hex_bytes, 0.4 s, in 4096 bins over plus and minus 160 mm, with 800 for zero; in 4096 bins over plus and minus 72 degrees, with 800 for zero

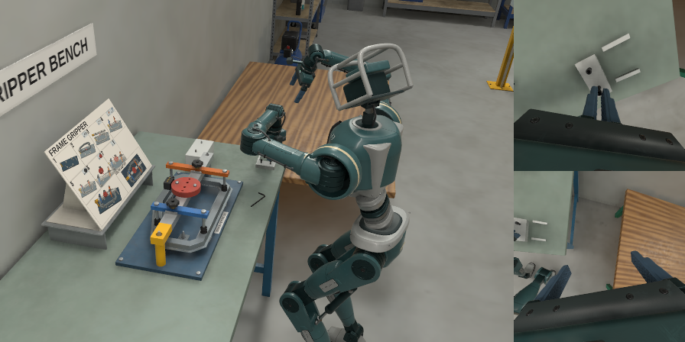R 207 831 2083, -32 92 24, -14 -30 94, 110. L 108 1037 1848, -1 100 0, 77 1 63, 9. Base. Camera 1086, 2 51 86, 100 -5 0

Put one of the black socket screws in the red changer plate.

8008008008008008000007735CF5C98067F6709FFF800800800
